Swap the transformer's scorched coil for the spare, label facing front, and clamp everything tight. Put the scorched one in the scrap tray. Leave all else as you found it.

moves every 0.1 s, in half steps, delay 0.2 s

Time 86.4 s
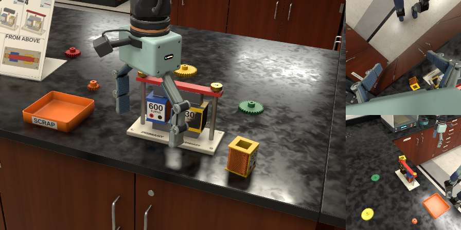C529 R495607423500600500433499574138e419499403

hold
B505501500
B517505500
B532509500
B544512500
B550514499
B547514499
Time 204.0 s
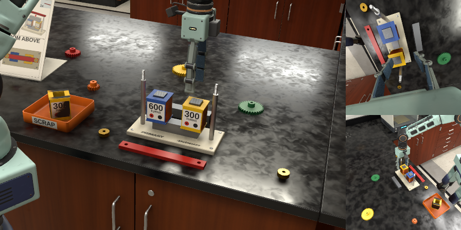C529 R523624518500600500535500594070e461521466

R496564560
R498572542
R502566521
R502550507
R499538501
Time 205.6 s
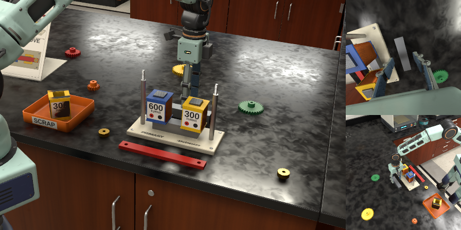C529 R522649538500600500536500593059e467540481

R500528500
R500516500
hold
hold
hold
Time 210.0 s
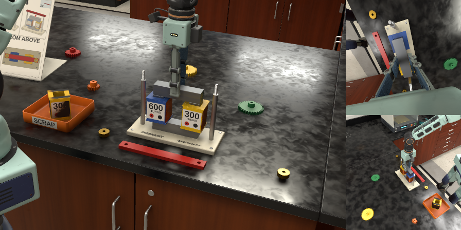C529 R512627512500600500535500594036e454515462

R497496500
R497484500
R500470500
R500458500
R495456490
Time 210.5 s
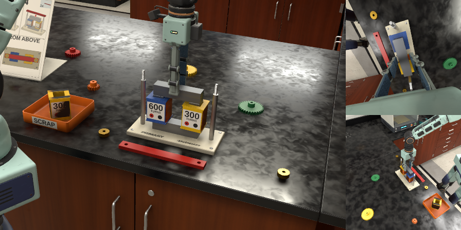C529 R511625512500600500535500594042e453514462

R488462472
R477484448
R468510426
R466538419
R470562427
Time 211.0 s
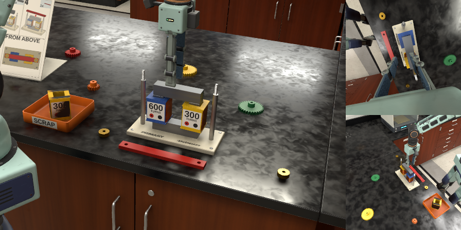C529 R508617504500600500535500594042e448509455

R474582443
R482594458
R488592475
R494580489
R497562494
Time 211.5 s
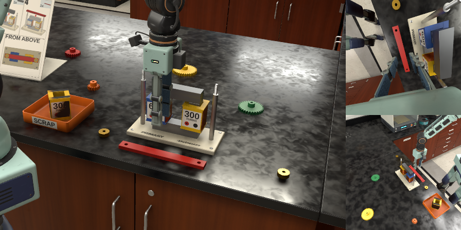C529 R501637488500600500535500594042e448507451

R500540497
R499522499
hold
hold
hold
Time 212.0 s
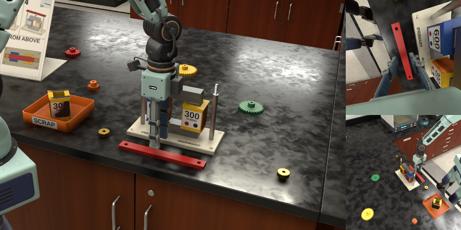C529 R500650486500600500535500594042e454512456

hold
hold
R501520501500502500500
R500540503
R500548503
R500540500
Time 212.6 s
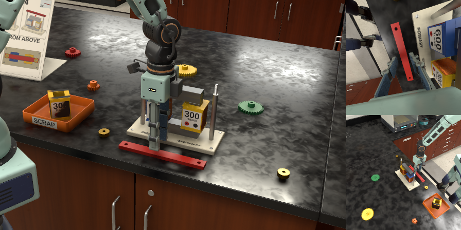C529 R500653487500600500536500593042e455513457

R499522499
hold
hold
R500500500500500500460
R500500500500500500460
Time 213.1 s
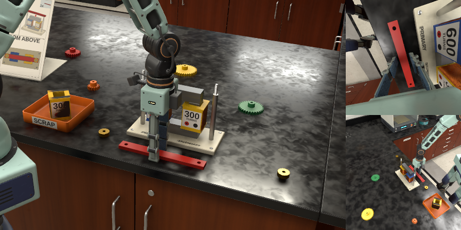C529 R500660487500600500536500593042e459517461

hold
hold
hold
hold
R501498501
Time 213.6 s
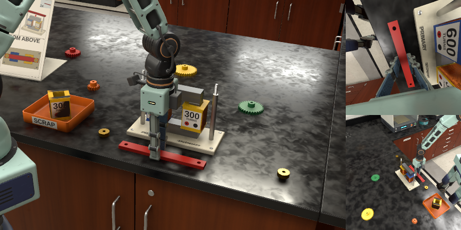C529 R500660487500600500536500593026e459517461

R501484501
R500468500
R501446501
R503426506
R506414514
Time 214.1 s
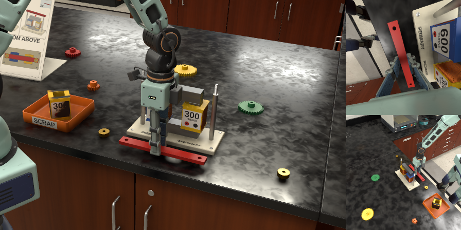C529 R500655487500600500536500593025e458515459

R508410521
R511412529
R512414536
R515418539
R517420543
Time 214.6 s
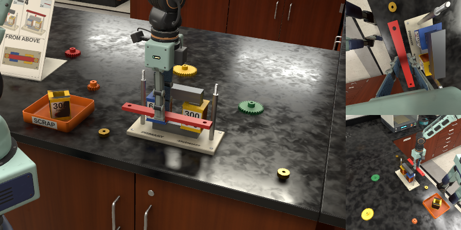C529 R502631492500600500536500593025e448507453

R517430546
R517438546
R514466538
R509490528e513508507
R505500515
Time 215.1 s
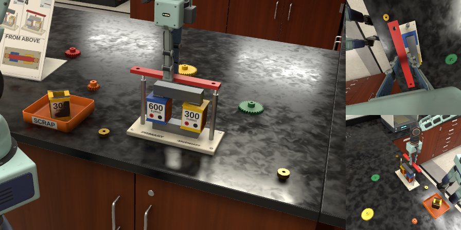C529 R507612504500600500536500593025e445507453

hold
hold
hold
hold
R505502513500498500500
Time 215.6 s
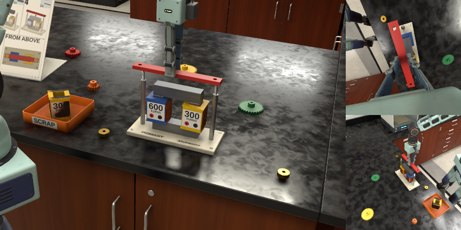C529 R507612507500600500536500593025e447508454

R508506527
R508512529
R506514522
R502512510
R500510503
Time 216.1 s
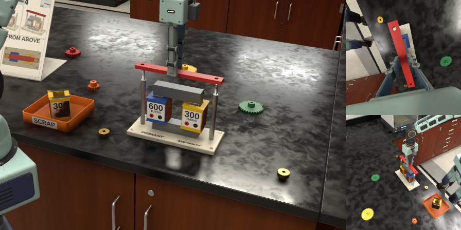C529 R509614512499600499535501594025e449510457

R500510500
R500510500
hold
hold
hold
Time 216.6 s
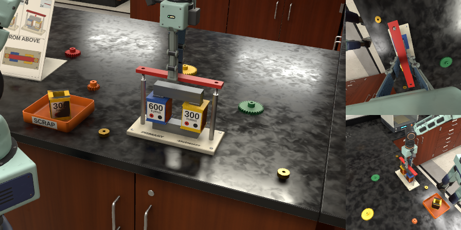C529 R509617513500600500535500594025e451512459

R500512500
R500526500
R500528500
R500520500
R499512499
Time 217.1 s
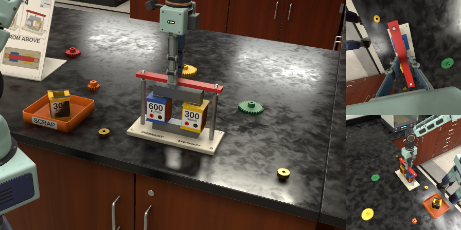C529 R509621513500600500535500594025e451512460

hold
hold
R499504499500500500521
hold
R500502500
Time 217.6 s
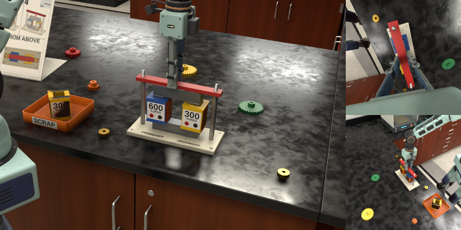C529 R509623513500600500535500594025e452513460

hold
hold
hold
R500490500
R500472500
R508454494500494500500
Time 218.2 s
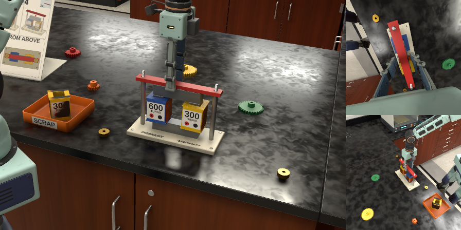C529 R509623513500600500535500594046e452513460

R525446482500482500500
R547452467500470500500
R571468454500462500500
R585486445499456501500
R590500439499450501500
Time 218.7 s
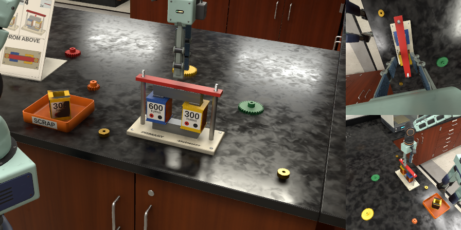C529 R515611509500600500522500597046e452511456

R592510438500448500500
R589516441500446500500
R589522441499444499500
R587530442499444499500
R585536442501444499500
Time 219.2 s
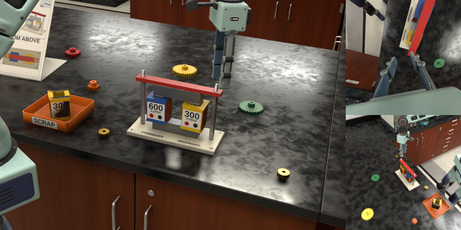C529 R539611493499600500476500597046e467517451

R583542444501444499500
R582550445500446500500
R574558451499448499500
R567568456500450497500
R560580460501452499500
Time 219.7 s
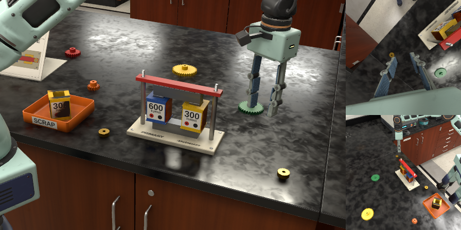C529 R562622478499600500430499571046e484532445

R544582470501460499500
R526576484500468497500
R511558494500480497500
R503540500
R501524501499498499500
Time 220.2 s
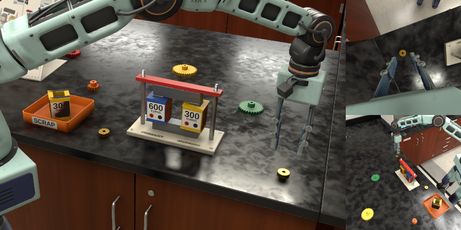C529 R576642468499600500407499537046e497550441

R499510501
hold
hold
R500500500
hold
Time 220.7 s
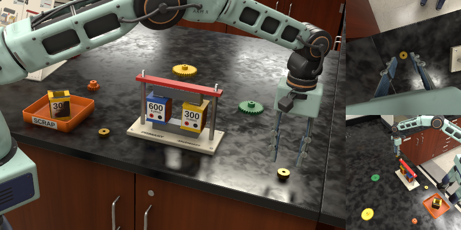C529 R577648468500600500406500534046e498552441

hold
R500512500
R499526501
R499536501
R501536501
R501532501
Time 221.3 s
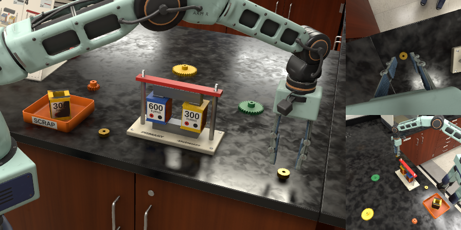C529 R577651468500600500406500534046e498554441

R500526500
hold
R500504500
R500500500
hold
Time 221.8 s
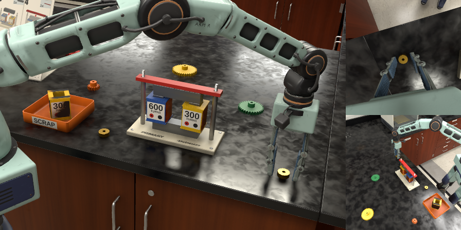C529 R577659469500600500406500534046e500557442

R500500500500500500460
R500500500500500500460
R500500500500500500460
R500500500500500500467
hold
hold
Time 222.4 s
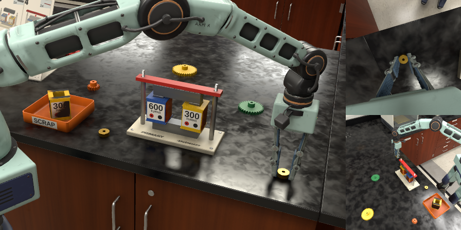C529 R577659469500600500406500534027e500557442

R500498500
R500486500
R499468501501496499500
R490444507500476500500
R481426515500454500500
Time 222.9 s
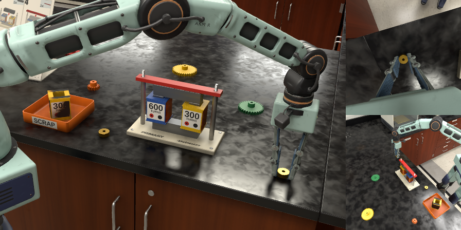C529 R577658469500600500406500534027e499557442

R467418526500438500500
R454420534500426503500
R447424538500420503500
R443428543499414501500
R441432546499412501500
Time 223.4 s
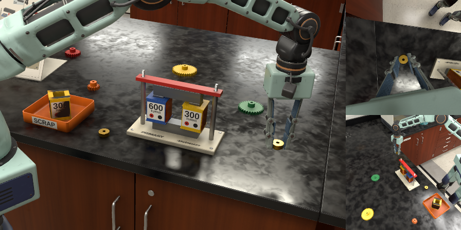C529 R570639474501600500401501489027e493542440

R439438547500410503500
R438440549500410503500
R435442549499412501500
R432448552500416500500
R429452554501418501500
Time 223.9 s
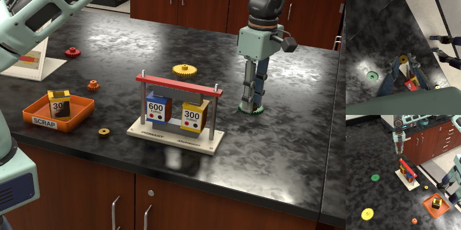C529 R553621486500600500443500418027e483528438

R434462550500430503500
R439476547500440503500
R457498534500458503500
R475512521500472500500
R489512509500486500500
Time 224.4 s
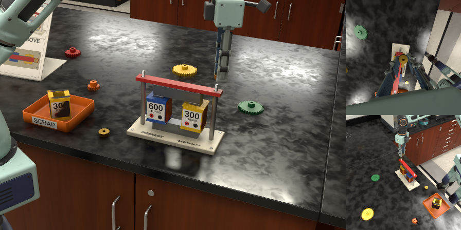C529 R535609500500600500510500400027e475520439

hold
R500500500
hold
hold
hold
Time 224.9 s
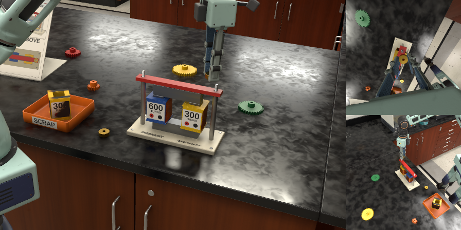C529 R531611503500600500523500403027e475520439

R510502501500492500500
R519506504500484500500
R521510504500484500500
R514512502500488500500
R507510501
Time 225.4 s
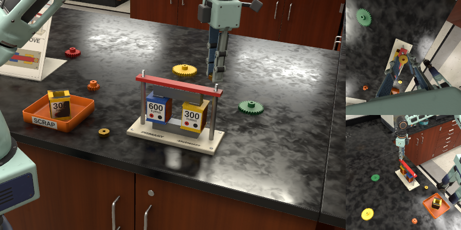C529 R534612503500600500530500405027e477522439

R503512500501498499500
R500512500
R499510499
hold
hold
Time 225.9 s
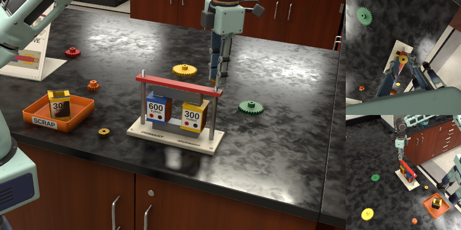C529 R535615503500600500534500406027e479524440

R500500500
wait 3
R500508500
R500514500500506500500
R500512500500534500500
R500504500500566500500
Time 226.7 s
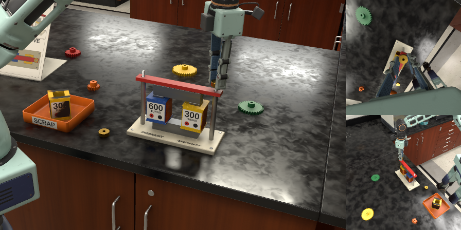C529 R535617503500600500533500406027e479524440

R500502500500590500500
R500502500500600500500
R501502499500606500500
R501502499500608500500
R500502500500606500500
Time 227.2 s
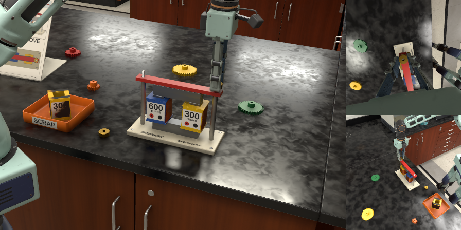C529 R535618503500600500461500408027e476523443

R500502500500606500500
R500502500500610500500e490496513
R501502499500608500500
R501502499501608499500
R501502499501606499500
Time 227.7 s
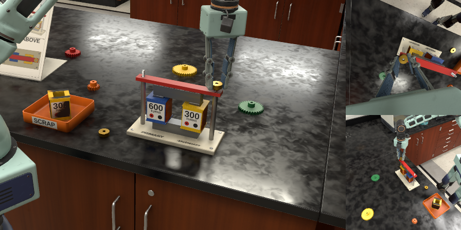C529 R535618503500600500401500486027e473521449

R501502499500608500500
R501502499500606500500
R501502499500606500500
R501502499500608500500
R501502499500608500500
